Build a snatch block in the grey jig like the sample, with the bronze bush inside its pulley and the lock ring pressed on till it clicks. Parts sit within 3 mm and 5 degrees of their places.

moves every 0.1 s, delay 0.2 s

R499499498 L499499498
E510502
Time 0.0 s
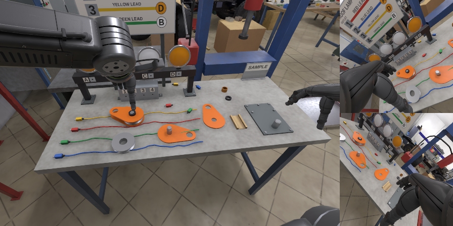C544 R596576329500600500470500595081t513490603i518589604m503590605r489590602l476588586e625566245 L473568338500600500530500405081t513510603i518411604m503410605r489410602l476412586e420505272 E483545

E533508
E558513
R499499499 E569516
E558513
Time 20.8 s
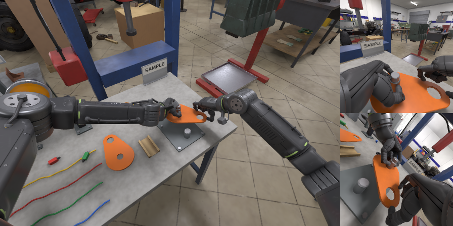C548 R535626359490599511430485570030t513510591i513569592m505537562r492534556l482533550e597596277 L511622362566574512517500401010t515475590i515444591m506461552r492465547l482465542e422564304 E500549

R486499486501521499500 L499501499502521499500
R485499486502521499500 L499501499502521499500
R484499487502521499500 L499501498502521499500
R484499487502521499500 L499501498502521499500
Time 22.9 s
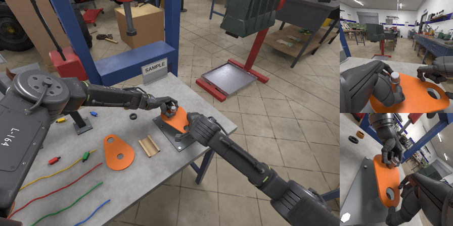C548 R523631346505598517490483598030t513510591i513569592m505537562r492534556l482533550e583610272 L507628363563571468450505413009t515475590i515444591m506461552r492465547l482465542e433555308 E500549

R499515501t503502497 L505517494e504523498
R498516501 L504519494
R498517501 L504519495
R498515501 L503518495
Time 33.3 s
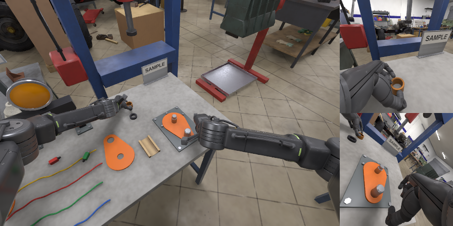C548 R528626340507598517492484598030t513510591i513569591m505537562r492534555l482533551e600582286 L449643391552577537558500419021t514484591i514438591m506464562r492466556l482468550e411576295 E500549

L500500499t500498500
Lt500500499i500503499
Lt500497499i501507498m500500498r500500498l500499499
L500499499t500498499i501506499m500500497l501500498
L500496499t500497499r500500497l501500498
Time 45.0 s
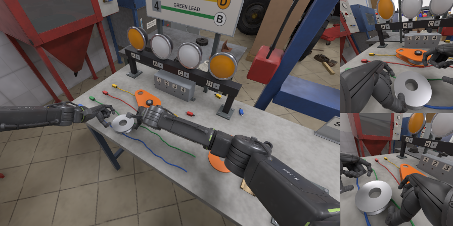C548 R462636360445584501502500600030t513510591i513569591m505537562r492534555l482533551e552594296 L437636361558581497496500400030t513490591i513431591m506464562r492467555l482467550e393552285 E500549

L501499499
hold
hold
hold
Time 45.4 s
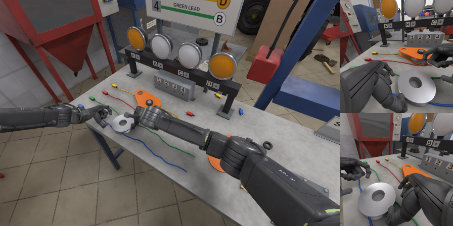C548 R460636360443582502503500600030t513510591i513569591m505537562r492534555l482533551e549595296 L434636361557582498497500400030t513490591i513431591m506464562r492467555l482467550e392553284 E500549

hold
L502499499
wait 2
R501506499 L501506499
R502514499 L501514498
R502522499 L501522498
R501524499 L502524498
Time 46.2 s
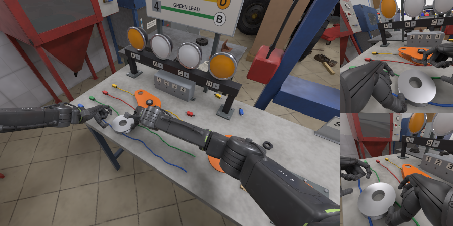C548 R460637360443582502503500600030t513510591i513569591m505537562r492534555l482533551e549595296 L435637361557582498497500400030t513490591i513431591m506464562r492467555l482467550e392553285 E500549

R498519498e490501498 L505519498
R494511498t500503500i500497501e489496501 L509511498t500499499i500503500
R491504499t500505500i500495501e488492504 L512504498t500496499i500505500
R490501499t500503500i500499500l500500499e487492505 L513501498t500495500
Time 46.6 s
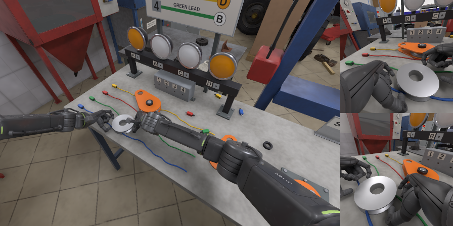C548 R460644360443582502503500600030t513510591i513569591m505537562r492534555l482533551e547597294 L435644361557582498497500400030t513490591i513431591m506464562r492467555l482467550e393559285 E500549

R490500499t500504499i500497499m500500499e488492505 L512500499t500497500i500501500
R492498499t501506499i501494498m500500497r500500498l500500498e489492504 L510499499t501495499i501504499m500500498r500499498l501499499
Rt501508499i501491498l501500498e492492505 Lt501492499i501507498m500500497r500500497l501500498
R495496498m500500497r500500497 L507496498i501508498l501500498
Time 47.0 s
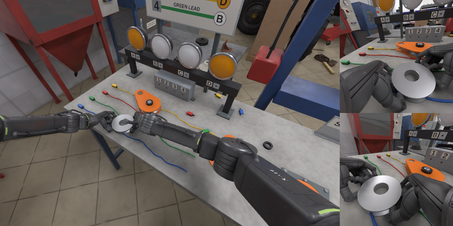C548 R457645360443582502503500600025t512514590i513566591m505537561r492534555l482533550e544595295 L438645361557582498498500400025t512486591i513435591m506464562r492467555l482467550e394560285 E500549

R495492497m500500497l501501498e497490506 L507492498t502493499m500500497r500500498l500500498
R496485497r500500498e499489508 L507486498r500500498l500500498
R496474497t503507499m500500497r500500498l500500498e503486510 L507474498m500500497r500500498
R497463497e506484511 L507464498t503493499r500500498l501499498
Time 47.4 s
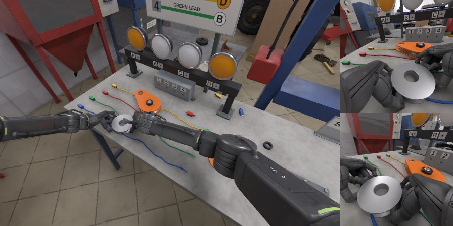C548 R457645360443582502504500600024t510515590i513565591m505537557r492534552l483533547e544593296 L439645361557582499499500400022t511484590i513435591m506464558r492466552l482467547e394560285 E500549

R496454496i501492498m500500498r500500498l500500498e506481512 L507455498
R496451496m500500498r500500498e505480512 L507452498m500500498r500500498l500500498
R496457496 L506458498
R496466497t504507499m500501498r500501499l500501498 L506467498
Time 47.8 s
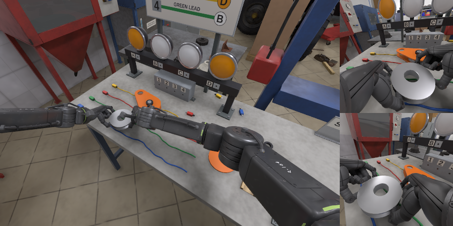C548 R457634360443582503504500600023t510515590i513565591m505537555r492533550l482533545e547589299 L439634361557582499499500400022t510484590i513435591m506464556r492466550l483466545e392553284 E500549

R496479497 L506479498i501508499m500499498r499499499l500499499
R496487497
Rr500501499l500501499
hold
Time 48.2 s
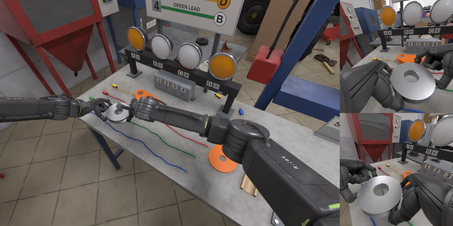C548 R457625361443582503504500600023t510515590i513565591m505538553r492534548l482534543e549585302 L439625361557582499499500400022t510484590i513435591m506463553r492466548l482466544e392543284 E500549

Lr500499499l500499499
hold
Rr499501499 B498498501
B493492502
B485484503
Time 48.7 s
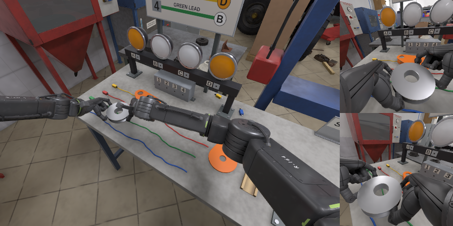C548 R457625360443582502504500600023t510515590i513565591m505538552r492535547l482535542e549584302 L439625361557582499499500400022t510484590i513435591m506463553r491465547l482465543e392542283 E500549

B477475504
B469467505
B463460506
B459456507
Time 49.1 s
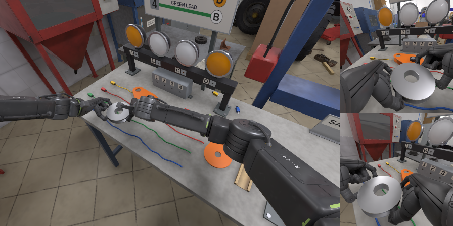C548 R458625360443582502504500600023t510515590i513565591m505538552r491536547l482535542e550584302 L440625360558582499499500400022t510484590i513435591m506463553r491465547l482465543e391542284 E500549

B456452508
B453450508
B453449508
B454450508
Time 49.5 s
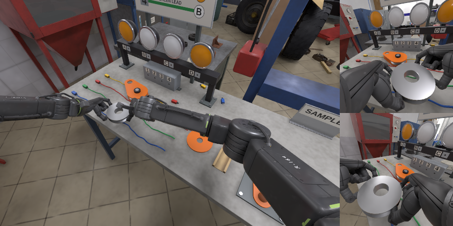C548 R457625360443582502504500600023t510515590i513565591m505538552r491536547l482535542e548584304 L439625360558582499499500400022t510484590i513435591m506463553r491465547l482465543e390542286 E500549

B456452508
B460457507
L505498499 B466463506
B472470505
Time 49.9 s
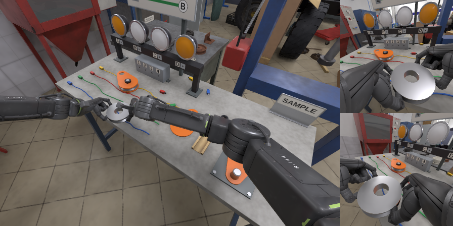C548 R456625361443582502504500600023t510515590i513565591m505538552r491536547l482535542e547584304 L439624361557582499499500400022t510484590i513435591m506463553r491465547l482465543e389542286 E500549

B479478504
B488486502
hold
hold
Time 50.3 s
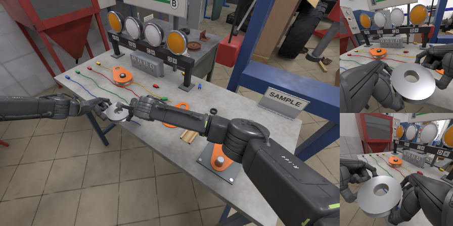C548 R456625361443582502504500600023t510515590i513565591m505538552r491536547l482535542e547584303 L438624361557582499499500400022t510484590i513436591m506463553r491465547l482465543e390542285 E500549

hold
hold
hold
hold
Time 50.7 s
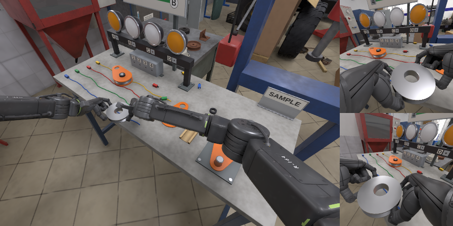C548 R457625360443582502504500600023t510515590i513565591m505538552r491536547l482535542e550584301 L439625361558582499499499400022t510484590i513436591m506463553r491465547l482465543e392542283 E500549

hold
hold
hold
hold
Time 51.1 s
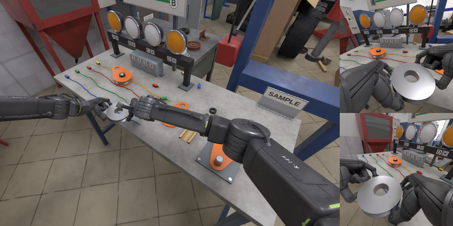C548 R457625361443582502504500600023t510515590i513565591m505538552r491536547l482535542e549584302 L439624361557582499499500400022t510484590i513436591m506463553r491465547l482465543e392542284 E500549

hold
R505497494 L516497495
R516497491500499500500 L526497493
R533498488 L544498489500502500500
